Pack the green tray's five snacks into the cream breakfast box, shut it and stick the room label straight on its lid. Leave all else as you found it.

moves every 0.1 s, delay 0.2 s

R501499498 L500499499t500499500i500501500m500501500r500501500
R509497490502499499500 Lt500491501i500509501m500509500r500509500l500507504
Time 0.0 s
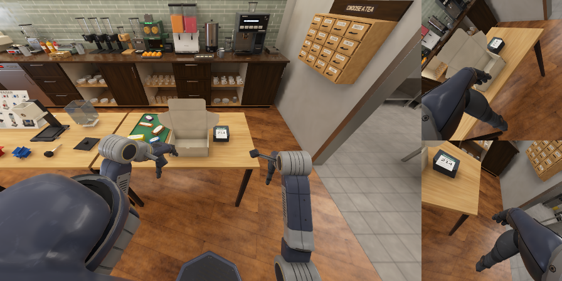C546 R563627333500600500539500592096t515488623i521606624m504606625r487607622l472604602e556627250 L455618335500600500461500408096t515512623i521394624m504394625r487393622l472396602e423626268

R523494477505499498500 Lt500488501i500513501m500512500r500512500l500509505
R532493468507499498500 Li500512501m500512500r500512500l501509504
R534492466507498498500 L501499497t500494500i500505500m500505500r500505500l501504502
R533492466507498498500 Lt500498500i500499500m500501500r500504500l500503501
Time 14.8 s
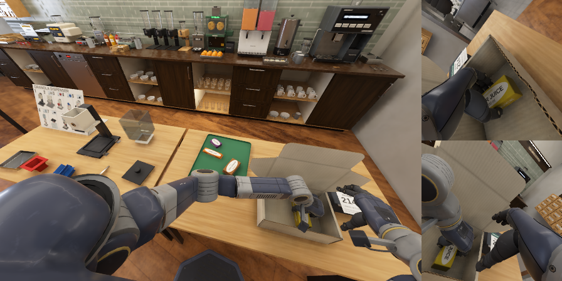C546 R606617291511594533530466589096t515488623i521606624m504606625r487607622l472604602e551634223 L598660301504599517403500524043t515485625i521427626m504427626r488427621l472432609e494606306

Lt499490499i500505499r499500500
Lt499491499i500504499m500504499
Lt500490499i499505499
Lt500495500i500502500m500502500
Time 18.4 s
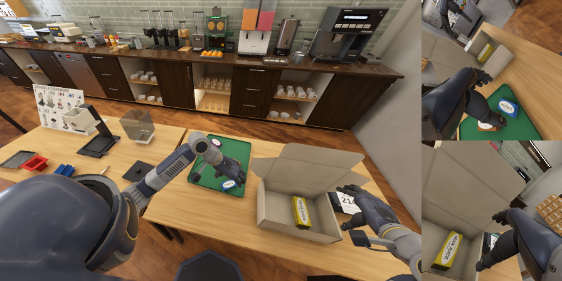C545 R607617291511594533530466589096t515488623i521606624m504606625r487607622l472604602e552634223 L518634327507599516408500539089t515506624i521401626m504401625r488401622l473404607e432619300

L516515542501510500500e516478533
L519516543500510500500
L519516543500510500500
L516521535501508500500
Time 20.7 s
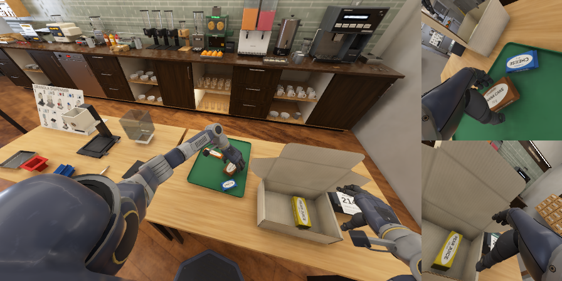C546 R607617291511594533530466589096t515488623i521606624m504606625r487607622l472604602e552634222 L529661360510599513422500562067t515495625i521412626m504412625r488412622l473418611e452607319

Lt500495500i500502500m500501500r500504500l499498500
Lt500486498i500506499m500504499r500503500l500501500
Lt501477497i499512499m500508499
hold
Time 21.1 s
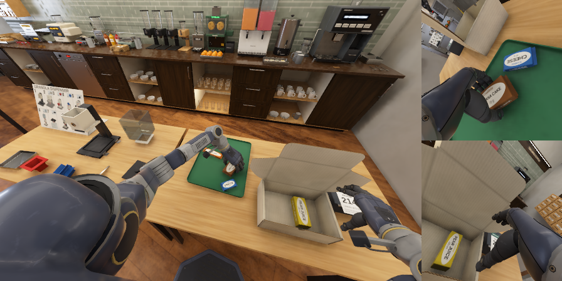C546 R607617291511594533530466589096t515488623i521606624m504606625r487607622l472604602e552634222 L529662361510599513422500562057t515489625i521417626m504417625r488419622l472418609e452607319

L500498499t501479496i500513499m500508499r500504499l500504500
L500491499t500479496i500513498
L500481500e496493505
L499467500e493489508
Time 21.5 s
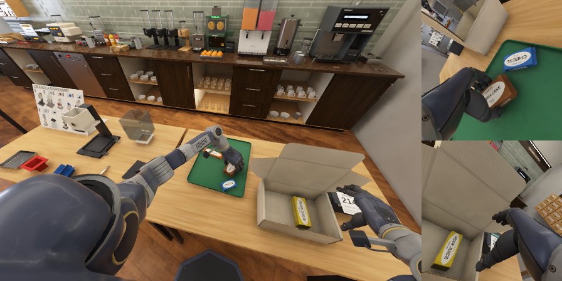C546 R607617291511594533530466589096t515488623i521606624m504606625r487607622l472604602e552634222 L529661360510599513422500562050t516485624i521420626m504420625r487421622l473423609e452607319

L499459499e494488509
L499472498500501500500
hold
hold
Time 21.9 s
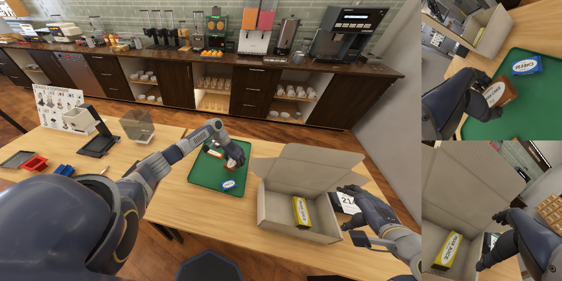C546 R607617291511594533530466589096t515488623i521606624m504606625r487607622l472604602e552634222 L529649361511599513422500562049t516485625i521420625m504421625r487421621l472424609e449603322

hold
L492490480500497500500
L483481461500494500500
L478479454500493499500
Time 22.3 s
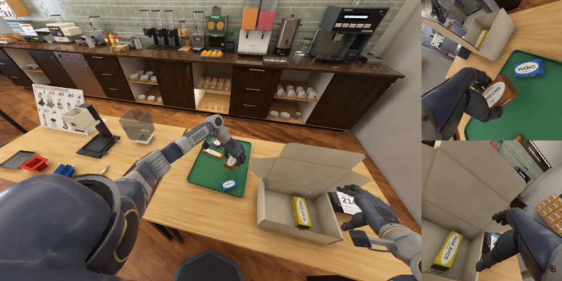C546 R607617291511594533530466589096t515488623i521606624m504606625r487607622l472604602e552634222 L529647360511599513422500563049t516485625i521420625m504421625r487421621l472424609e449602322

L479480454500493500500e472518473
L483481455500493500500t499478496i500511499e478514475
L487482458499493500500
L495484462499493501500
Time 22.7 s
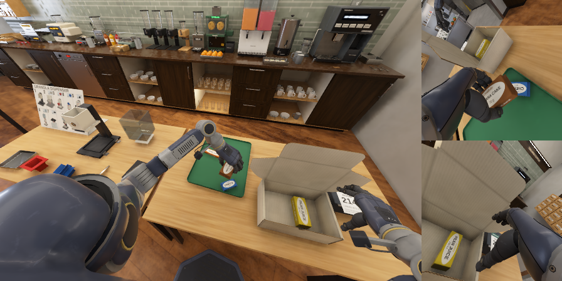C546 R607617291511594533530466589096t515488623i521606624m504606625r487607622l472604602e552634223 L521638343510598515416500555049t516485625i521420625m504421625r487421621l472424609e436611312

L504487466499494501500
L515490470499494500500
L525493474500494500500
L536496480500495500500
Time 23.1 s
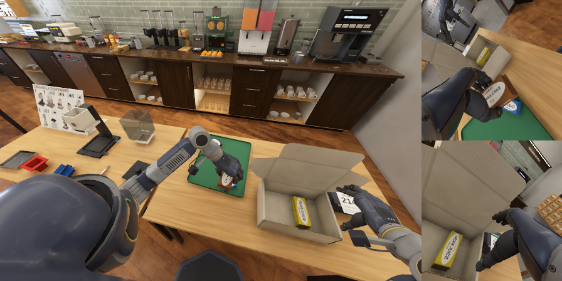C546 R607617291511594533530466589096t515488623i521606624m504606625r487607622l472604602e552634222 L518632326508598516411500545050t516485625i521420625m504421625r487421621l472424609e432617303

L544498484500495500500t499479496
L548500486500495500500e532491521
L550500487500495499500e536489520
L551500488500495499500
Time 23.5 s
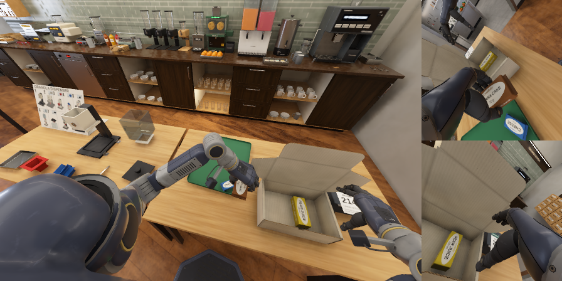C546 R607617291511594533530466589096t515488623i521606624m504606625r487607622l472604602e552634222 L536630316506599516407500537050t515485625i521420625m504421625r487421621l472424609e445615310

L551500488501495499500
L551500487501495499500
L549501488500495499500
L541510490500496499500
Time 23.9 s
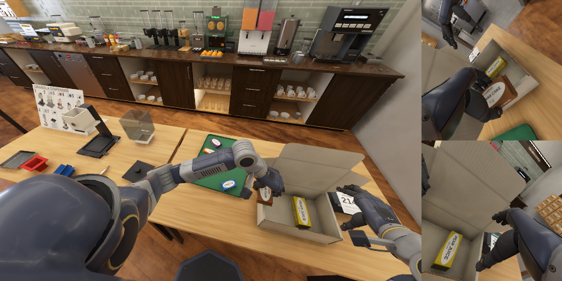C546 R607617291511594533530466589096t515488623i521606624m504606625r487607622l472604602e552634222 L555630311505599516405499530050t515485625i521420625m504421625r487421621l472424609e459611315

L530522493501497499500
L515536497e505508491
L503547499e493514488
L498551501e490517486
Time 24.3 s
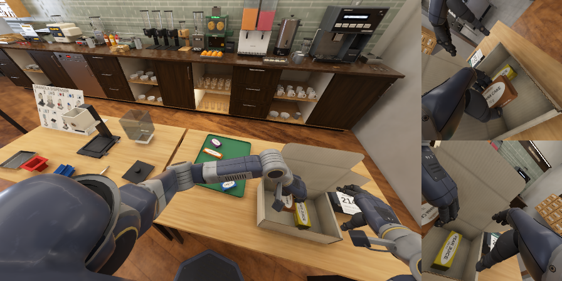C546 R606617291511594533530466589096t515488623i521606624m504606625r487607622l472604602e551634223 L573635307504599517403499524050t515485625i521420625m504420625r487421621l472424609e474608315

L498548501e492515487
L498534501
L498519500
L499508499
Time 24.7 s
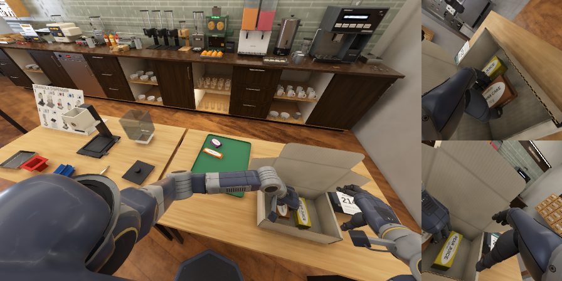C546 R607617291511594533530466589096t515488623i521606624m504606625r487607622l472604602e552634223 L575657306504599517403500524050t515485625i521420625m504420625r487421621l472424609e472614309

hold
hold
L498499500
Lt499484497i500508499m501505499r501502500
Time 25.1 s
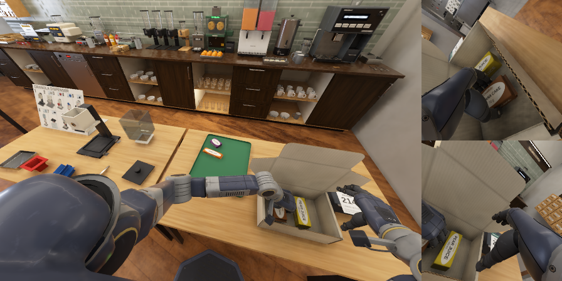C546 R607617291511594533530466589096t515488623i521606624m504606625r487607622l472604602e552634223 L575662306504598517403500524050t515485625i521420625m504420625r487421621l472424609e471616308

Lt500495500i500503500m500502500r500501500
L499498499t500501500i500499500m500499500r500499500l500499500
Lt500502500i500498500m500498500r500498500l500497500
Lt500502500i500496500m500496500r500496500l500496500
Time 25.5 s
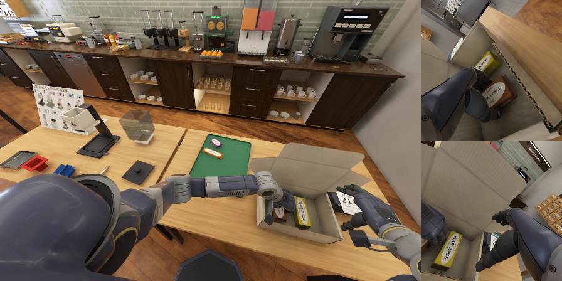C546 R607617291511594533530466589096t515488623i521606624m504606625r487607622l472604602e552634223 L575662307504598517403500524051t515486625i521420625m504420626r487421622l472424609e471616308

Lt500503500i500496500m500496500r500495500l500495500
Lt500505500i500496500m500496500r500495500l500490500
L499498500
L499495500
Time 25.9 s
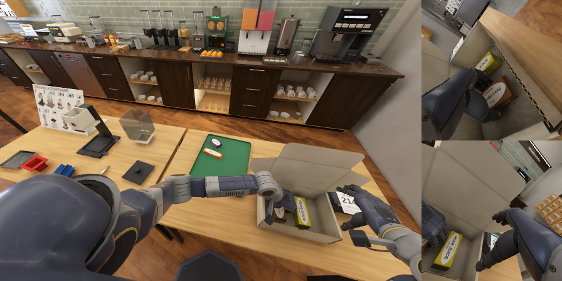C546 R607617291511594533530466589096t515488623i521606624m504606625r487607622l472604602e552634223 L575661307504598517403500524058t515489625i521416625m504416625r487416622l472419609e471616308

L499484499
L500472499
L499460500
L498452500
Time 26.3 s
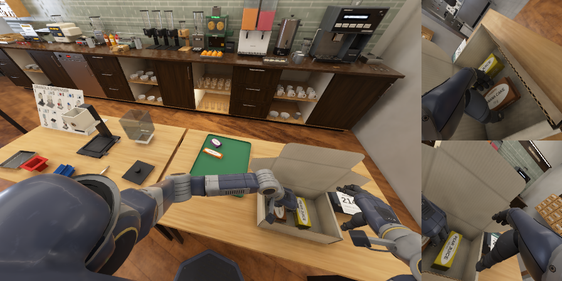C546 R607617291511594533530466589096t515488623i521606624m504606625r487607622l472604602e552634223 L575657306504598517403500524063t515493625i521414625m504414625r487414622l472412609e471615309

L493454501500498500500e503485514
L485461502500495500500
L469477506500491500500
L455491510500487500500
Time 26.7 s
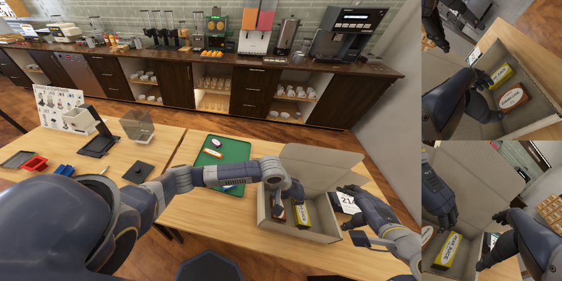C546 R607617291511594533530466589096t515488623i521606624m504606625r487607622l472604602e552634223 L573637307504598517402500522063t515493625i521414625m504414625r487414622l472412609e472610314

L449498511499486501500
L447499511500485501500e461517483
L448499511500484501500
L448499512500485501500
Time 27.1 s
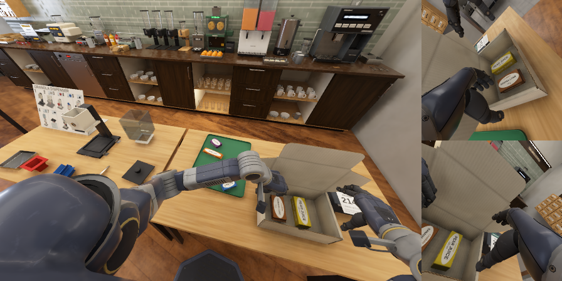C546 R607617291511594533530466589096t515488623i521606624m504606625r487607622l472604602e552634222 L554633312501599517400501503063t515493625i521414625m504414625r487414622l472412609e460615311

L448500512500485501500
L450500513500484501500
L454501516500485501500e478512468
L459503521500485501500e483508473
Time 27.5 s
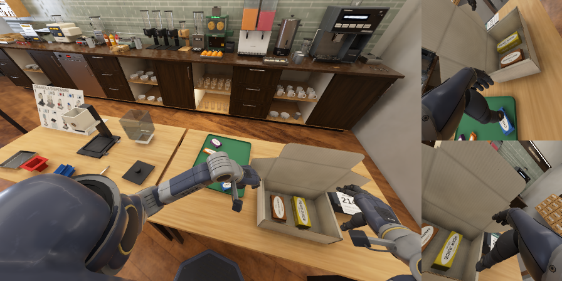C546 R607617291511594533530466589096t515488623i521606624m504606625r487607622l472604602e552634222 L531633317497599517402501479063t515493625i521414625m504414625r487414622l472412609e444623298

L466505528500485501500
L473506533500485501500
L480508539500485501500
L485510544500485500500
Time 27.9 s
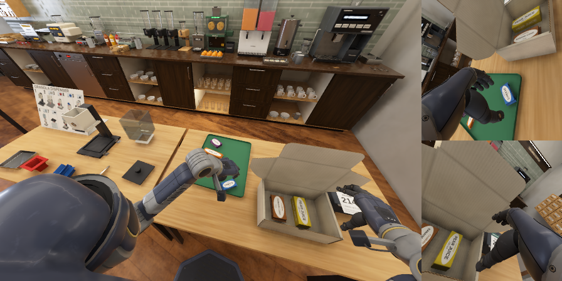C545 R607617291511594533530466589096t515488623i521606624m504606625r487607622l472604602e552634223 L514634329493599516410500457063t515493625i521414625m504414625r487414622l472412609e437627286

L490511547500485500500
L493511549501485500500e499489524
L494511551501485500500
L494511551501485500500
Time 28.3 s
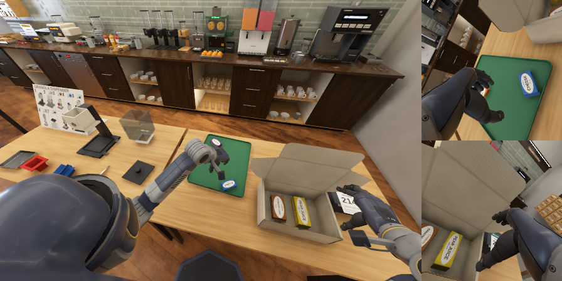C546 R607617291511594533530466589096t515488623i521606624m504606625r487607622l472604602e552634223 L508639351489599512424500435063t515493625i521414625m504414625r487414622l472412609e435624292

L495512550501485500500
L495512550501486500500
L494512549501486500500
L495515544501487500500
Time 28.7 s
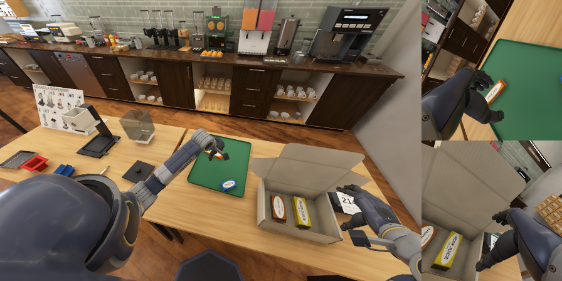C546 R607617291511594533530466589096t515488623i521606624m504606625r487607622l472604602e552634222 L506644371486599510439499421063t515493625i521414625m504414625r487414622l472412609e437620301

L497525528501492500500e507494510
L498532512501496500500
L499522502
hold
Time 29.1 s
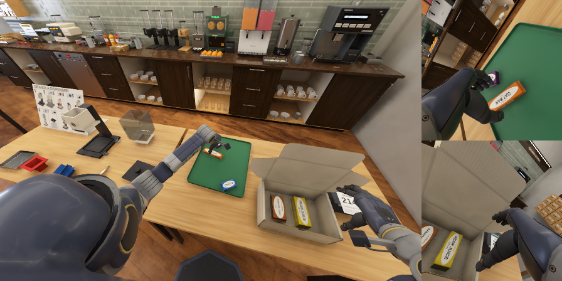C546 R607617291511594533530466589096t515488623i521606624m504606625r487607622l472604602e552634222 L504655388484598507452499412063t515493625i521414625m504414625r487414622l472412609e442616308

L500501499
L500500499
L500502499t500496500i500504500m500504500r500504500l500503500
L499510499t500488500i500512500m500512500r500512500l500511500
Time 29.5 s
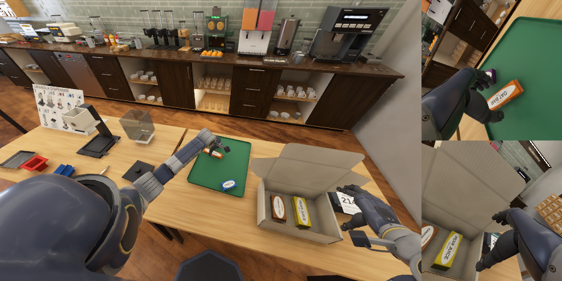C546 R607617291511594533530466589096t515488623i521606624m504606625r487607622l472604602e552634222 L504657388484598508452500412063t515493625i521414625m504414625r487414622l472412609e442617308

L499518499t500488500i500512500m500512500r500512500l500511500
L499513499t500489500i500512500m500512500r500512500l500510499
Lt500490500i500506500m500506500r500505500l500510500
Lt500492500i500506500m500506500r500505500l500504500
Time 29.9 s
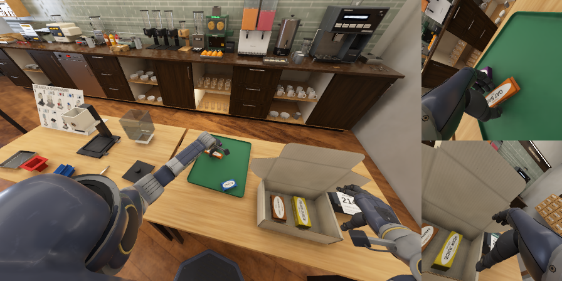C546 R607617291511594533530466589096t515488623i521606624m504606625r487607622l472604602e552634222 L504663388484598508452499412042t515482625i521425626m504426626r487425622l472423610e443618306

Lt500496500i500505500m500504500r500504500l500504500
Lt500497499i500503499m500502499r500506500l500504500
Lt501488496i500506498m500503498
Lt501480494i500509497m500505498r500502499
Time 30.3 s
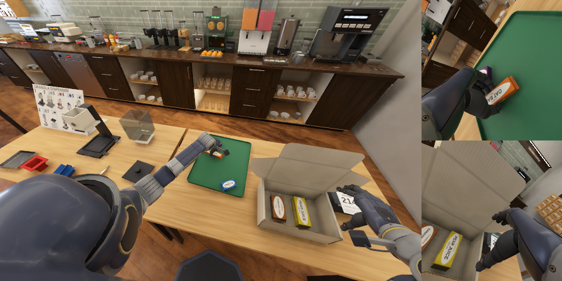C546 R607617291511594533530466589096t515488623i521606624m504606625r487607622l472604602e552634222 L504662388485598508452500412031t515477625i521430626m504431626r487431622l472430609e443618306

L500498499t501479494i500510498r500503499
L500491499t500479494i500511497m500506498l500501500
L500481500r501503499
L500467500m501507498
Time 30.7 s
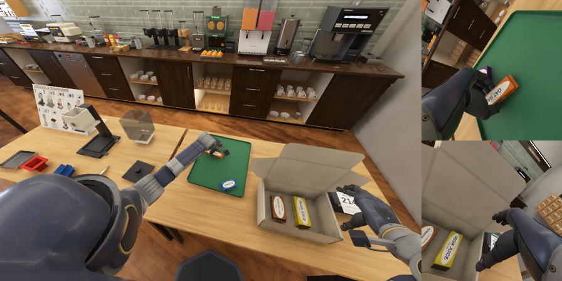C546 R607617291511594533530466589096t515488623i521606624m504606625r487607622l472604602e552634222 L504661388484598508452499412029t516475624i521431625m504431625r487432622l472433609e443618306

L500459500e496489512
L499472499e496491510
L499490499
hold
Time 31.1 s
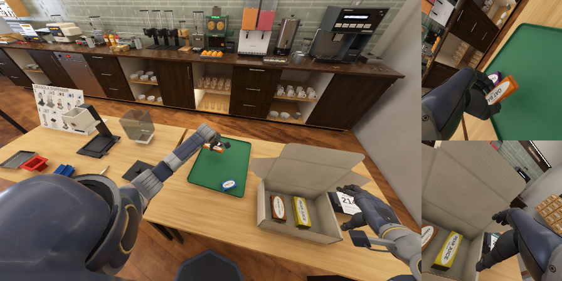C546 R607617291511594533530466589096t515488623i521606624m504606625r487607622l472604602e552634222 L504648388485598509452500412029t516475624i521431625m504431625r488432621l472434609e442615309

hold
L507494478500505500500
L514489457500510499500
L516488449500512500500
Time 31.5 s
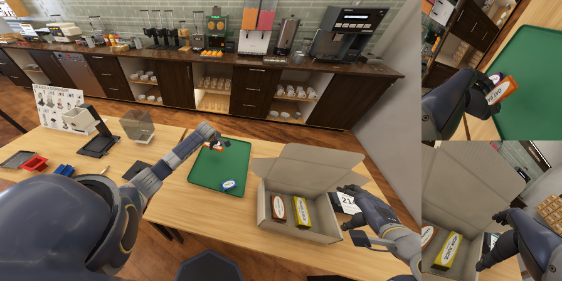C546 R607617291511594533530466589096t515488623i521606624m504606625r487607622l472604602e552634222 L504647387484598508451499413029t516475624i521431625m504431625r488432621l472434609e441614310

L515488449500512500500
L515488450500512500500
L516489451500512500500e498507488
L516489451499512500500e499505490
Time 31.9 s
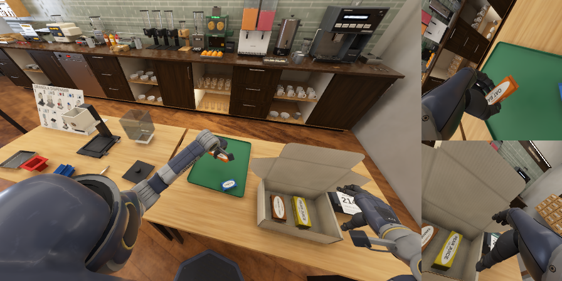C546 R607617291511594533530466589096t515488623i521606624m504606625r487607622l472604602e552634223 L511642365487598511437501423029t516475624i521431625m504431625r488432621l472434609e440620302

L515488450499512500500e502505490
L515488450500512501500
L516488450500512501500
L516489451499512500500
